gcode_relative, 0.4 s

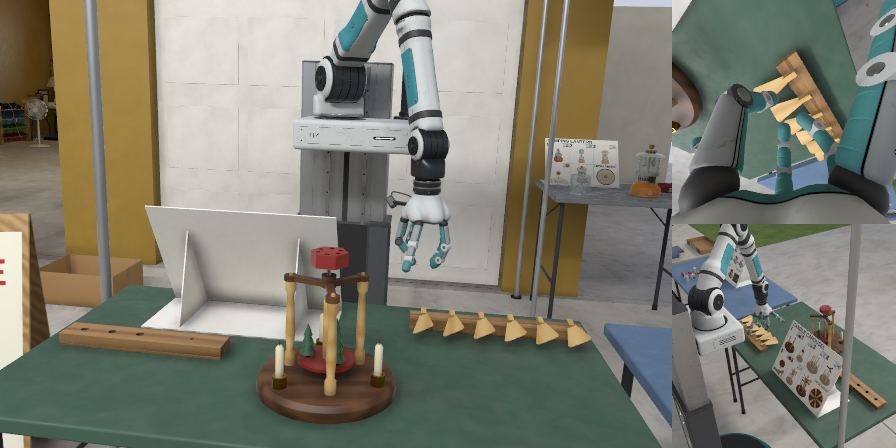R 428 251 164, 0 3 -100, 0 100 3, 34, tips 0 -25 147, 113 -37 129, 14 20 146, -14 20 146, -111 -36 130. Base. Camera 1734 235 529, -97 -14 -22, -15 99 3

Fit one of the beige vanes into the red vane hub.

G91 G1 X-11.8 Y7.0 Z-33.9 A-1.3 B2.1 C-0.1 S34.1
